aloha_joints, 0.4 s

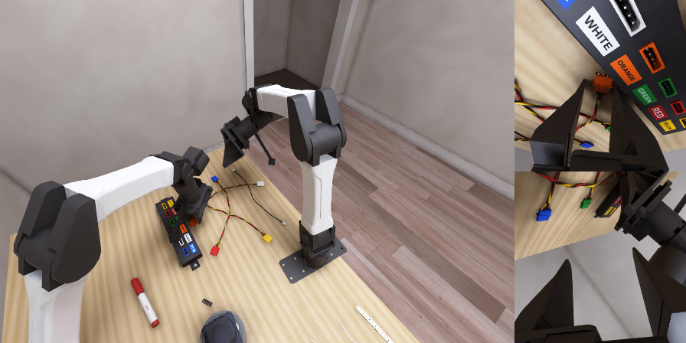R joints -3 18 93 63 31 -50, 410 -191 933, 10 85 -52, -80 38 47, 75. L joints 51 37 79 54 92 8, 328 -29 813, 14 -11 -98, 68 73 1, 35. Camera -90 -37 1444, 60 -31 -74, -47 -88 0
[0.888, 0.645, 1.383, 0.939, 1.605, 0.138, 0.47, -0.056, 0.312, 1.619, 1.106, 0.547, -0.874, 1.00]

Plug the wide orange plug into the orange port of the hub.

[0.904, 0.613, 1.437, 0.915, 1.602, 0.150, 0.47, -0.056, 0.312, 1.619, 1.106, 0.547, -0.874, 1.00]
